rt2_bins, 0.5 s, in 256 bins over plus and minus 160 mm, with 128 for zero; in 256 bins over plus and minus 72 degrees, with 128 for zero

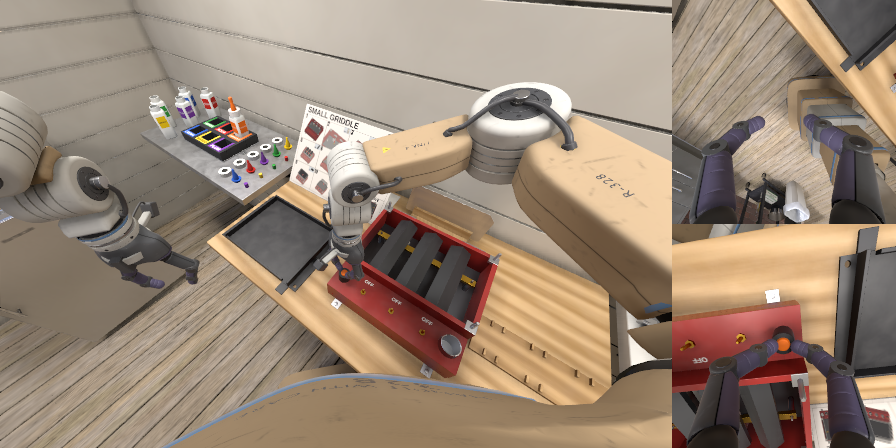R 358 -73 942, 0 0 -100, 82 57 0, 14, tips 0 -15 144, 0 16 145. L 330 270 1051, 0 0 -100, -1 -100 0, 45, tips 0 31 146, 0 -30 147. Base. Camera 93 -10 1458, 63 -10 -77, -15 -99 0

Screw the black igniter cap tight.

0 128 128 128 128 128 231 180 128 112 133 128 146 133 128 128 128 128 128 128 163 128 128 128 128 128 128 128 128 128
